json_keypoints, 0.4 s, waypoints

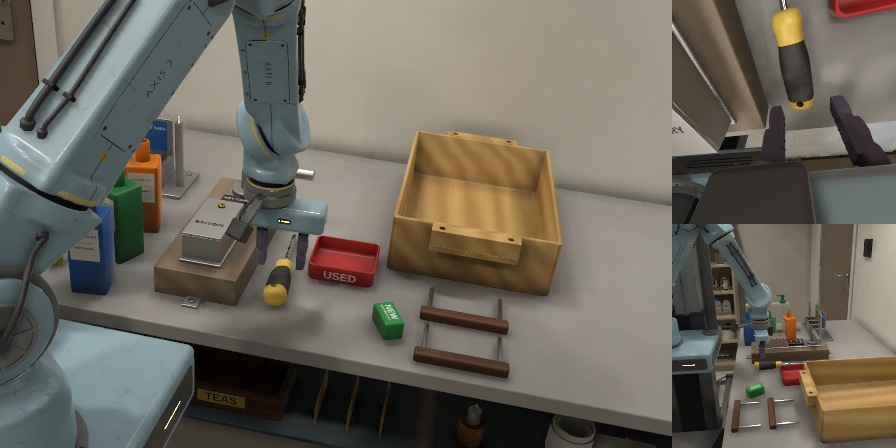R 215 404 69, -1 -1 -100, 100 7 -1, 43. Camera 439 -476 632, -13 86 -49, 98 19 9
{"arm": {"points": [215.7, 404.8, 188.8, 183.6, 401.9, 69.1, 246.0, 406.3, 68.6]}}

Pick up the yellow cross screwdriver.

{"arm": {"points": [215.7, 404.8, 168.7, 183.6, 401.6, 49.0, 246.0, 406.6, 48.5]}}
